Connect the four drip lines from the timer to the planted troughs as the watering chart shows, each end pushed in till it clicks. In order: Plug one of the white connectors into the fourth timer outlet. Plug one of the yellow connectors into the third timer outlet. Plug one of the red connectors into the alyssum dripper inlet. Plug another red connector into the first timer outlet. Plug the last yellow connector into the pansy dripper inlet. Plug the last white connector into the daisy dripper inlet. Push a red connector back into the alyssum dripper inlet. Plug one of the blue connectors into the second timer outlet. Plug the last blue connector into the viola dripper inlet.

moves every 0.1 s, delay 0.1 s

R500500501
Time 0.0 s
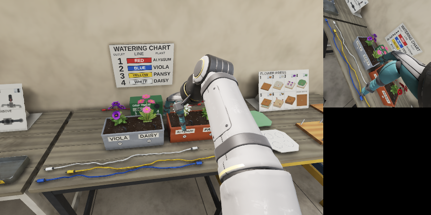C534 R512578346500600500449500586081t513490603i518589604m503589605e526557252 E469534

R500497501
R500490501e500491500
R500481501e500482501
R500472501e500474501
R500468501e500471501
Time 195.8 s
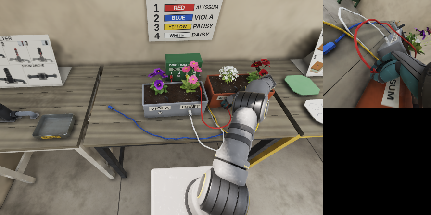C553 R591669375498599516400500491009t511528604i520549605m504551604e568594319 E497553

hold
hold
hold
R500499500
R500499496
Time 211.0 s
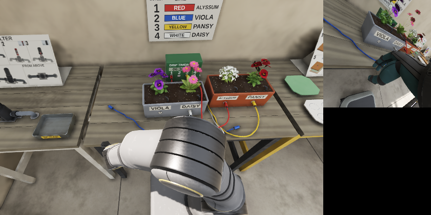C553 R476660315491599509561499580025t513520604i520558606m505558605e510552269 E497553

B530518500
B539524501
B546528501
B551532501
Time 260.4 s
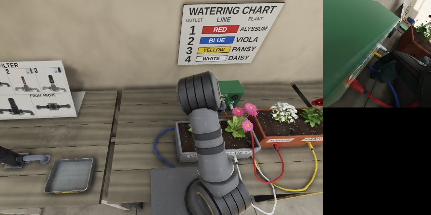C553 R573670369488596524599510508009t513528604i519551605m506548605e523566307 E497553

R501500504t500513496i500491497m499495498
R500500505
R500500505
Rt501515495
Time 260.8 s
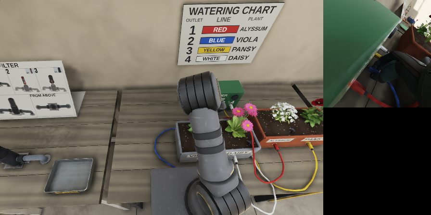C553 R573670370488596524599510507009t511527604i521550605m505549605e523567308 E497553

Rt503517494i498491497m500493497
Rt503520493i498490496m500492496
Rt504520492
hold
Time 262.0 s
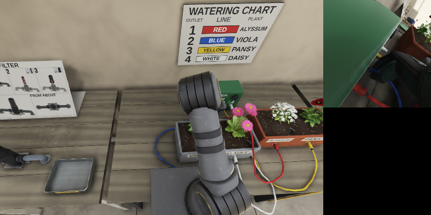C553 R573670370488597523599510507008t511528604i519550605m504548605e523567308 E497553

hold
R499500506t507525489i499486494m500490495
R499500508m500489495
R499500511
R498500513t507525489
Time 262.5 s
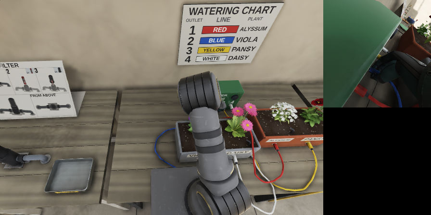C553 R573670371489597523599510507007t510529604i520549605m504548605e523567309 E497553

hold
Rt506516493i497488495m500492496
Rt503515493i498492497
hold
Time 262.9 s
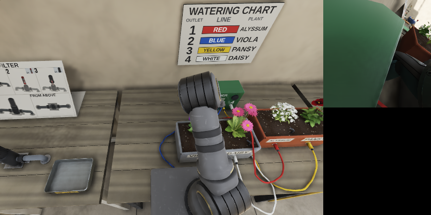C553 R573670373488596524599510508000t512540601i520543603m505542602e523568309 E497553

R501499502t503516492i498491497m500493496
hold
Rt503516492i497490496m499492496
R501498501t503517491i497489495
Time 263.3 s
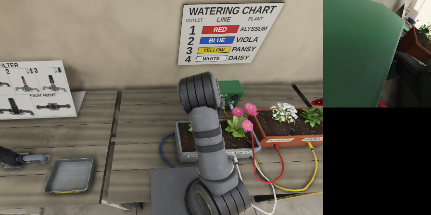C553 R573670373488596524599510508000t513540601i519544604m506541603e523568309 E497553

R501497495
R502496487
R502494480
R501493478t503515493i500490496
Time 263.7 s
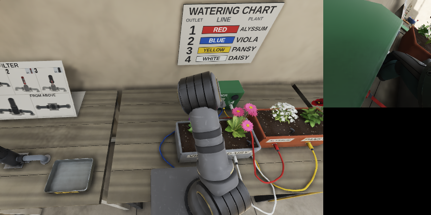C553 R573669370488596524599510508000t513540601i517544604m505541603e523566307 E497553

R500495483t502511495i500492496m500495497
R500497490t501504498i501495498m500498499
Rt501504499
hold
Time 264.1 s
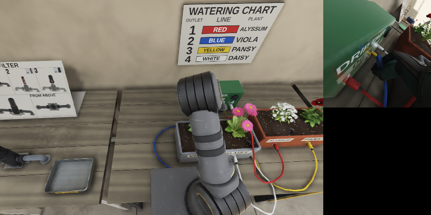C553 R573668366488596524599510508000t513539602i520544604m505542603e522564305 E497553

hold
hold
hold
hold
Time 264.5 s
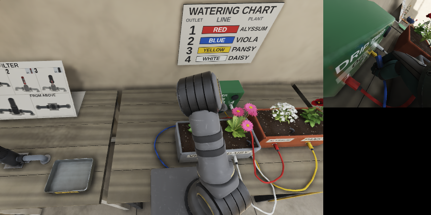C553 R573668366488596524599510508000t513540602i520544604m505542603e522564305 E497553

hold
hold
hold
hold
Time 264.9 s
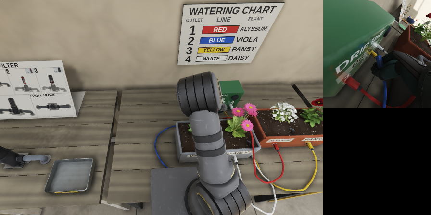C553 R573668366488596524599510508000t513540602i520544604m505542603e522564305 E497553

hold
hold
hold
hold
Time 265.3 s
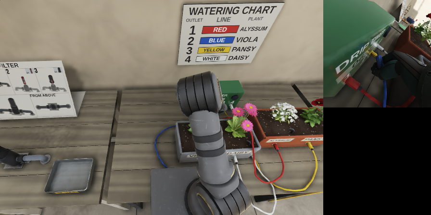C553 R573668366488596524599510508000t513540602i520544604m505542603e522564305 E497553

hold
hold
hold
hold
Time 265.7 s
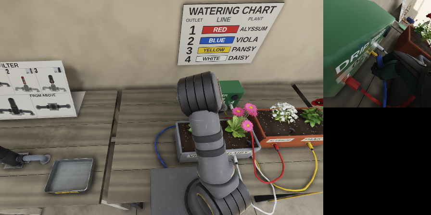C553 R573668366488596524599510508000t513540602i520544604m505542603e522564305 E497553

R500499500499505501500
R500497499498510502500e506498501
R500496498496517503500
R500495497495521504500
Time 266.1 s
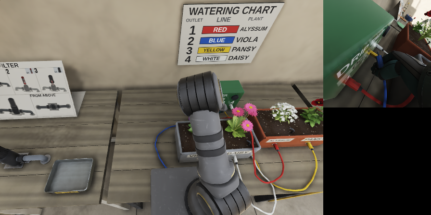C553 R573667365489597523599512496000t513540602i520544604m505542603e523564305 E497553

R500495497495524504500
R500495496495525504500
R500496496495526505500
R500497496496526506500
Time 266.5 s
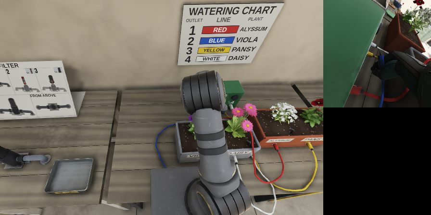C553 R573666364490597520594516469000t513540602i520544604m505542603e525565307 E497553

R500497496497526506500t501506497
R501498496497526506500t501509496i498493498m499495498
R501498497498522506500t501512494i498492497m499494497
R501499498t502514493i497490496m499493496
